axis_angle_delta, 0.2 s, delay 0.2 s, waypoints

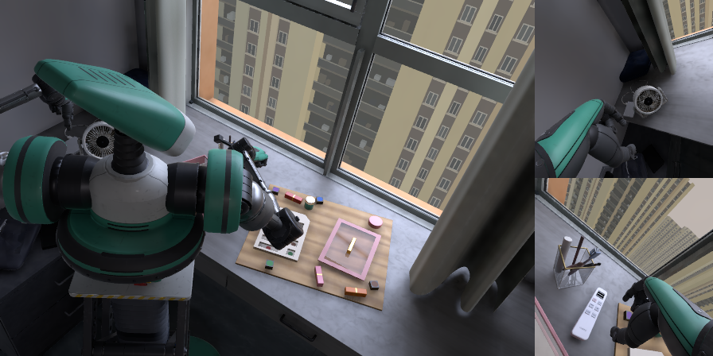R 524 -312 932, 9 -5 -99, 83 -55 10, 33, tips 15 14 124, 15 80 126, 6 44 74, -10 40 65, -21 39 59. L 453 281 1142, 0 -1 -100, -99 -17 0, 23, tips 15 -21 124, 15 -73 126, 7 -44 74, -10 -40 66, -22 -39 60. Base. Camera -741 -182 2046, 73 -11 -67, -4 -99 13

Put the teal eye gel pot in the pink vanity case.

right position: -1.3 -5.6 0.1; rotation: -0.58 -0.23 0.79 1.5; gripper: 3.4; thumb: 0.0 0.0 0.0; index: 0.0 0.1 0.0; middle: 0.0 0.0 0.0; ring: 0.0 0.0 0.1; little: 0.1 0.0 -0.2
left position: -0.1 0.0 0.0; gripper: 2.4; thumb: 0.0 0.0 0.0; index: 0.0 0.0 0.0; middle: 0.0 0.0 0.0; ring: 0.0 0.0 -0.1; little: 0.1 0.0 0.0
base: 0.0 0.0 0.0
